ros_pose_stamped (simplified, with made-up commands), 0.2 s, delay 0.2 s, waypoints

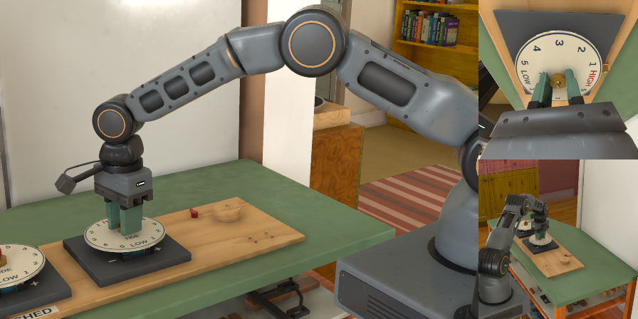R 496 388 71, 0 0 -100, 98 18 0, 26. Base. Camera -388 815 523, 75 -57 -33, -60 -80 2
pose: {position: {x: 0.4958, y: 0.3884, z: 0.0715}, orientation: {x: -0.641, y: -0.767, z: 0.001, w: 0.001}}
gripper: {position: 0.0258}
base: {forward: 0.0000, left: 0.0000, turn_left: 0.000}

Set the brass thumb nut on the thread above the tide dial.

pose: {position: {x: 0.4949, y: 0.3881, z: 0.0706}, orientation: {x: -0.879, y: -0.477, z: 0.000, w: 0.001}}
gripper: {position: 0.0318}
base: {forward: 0.0001, left: 0.0000, turn_left: 0.000}
